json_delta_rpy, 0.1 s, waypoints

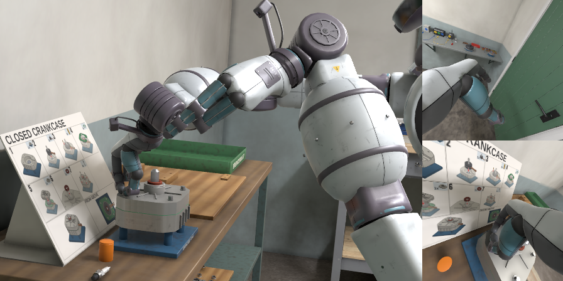R 781 129 979, 1 0 -100, 65 -76 1, 0, tips 22 43 134, 28 67 135, 9 57 79. L 531 589 1232, 79 5 -61, 9 -100 4, 68, tips 21 2 153, 21 -118 155, 9 -54 93. Base. Camera 271 1553 1380, 21 -96 -17, -97 -23 7

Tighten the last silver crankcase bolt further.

{"right": {"position": {"x": 0.4, "y": 3.3, "z": -2.0}, "rotation": {"roll": 0.4, "pitch": 0.4, "yaw": 0.7}, "thumb": {"thumb_x": 4.2, "thumb_y": 18.8, "thumb_z": -10.1}, "index": {"index_x": 3.1, "index_y": -17.8, "index_z": -10.6}, "middle": {"middle_x": -0.3, "middle_y": -0.5, "middle_z": -0.9}}, "left": {"position": {"x": 1.3, "y": -0.1, "z": -1.2}, "rotation": {"roll": -0.2, "pitch": -0.1, "yaw": -0.1}, "grip": 0.56, "thumb": {"thumb_x": 0.0, "thumb_y": -0.9, "thumb_z": 0.0}, "index": {"index_x": 0.2, "index_y": 0.9, "index_z": 0.7}, "middle": {"middle_x": 0.0, "middle_y": 0.0, "middle_z": 0.1}}}
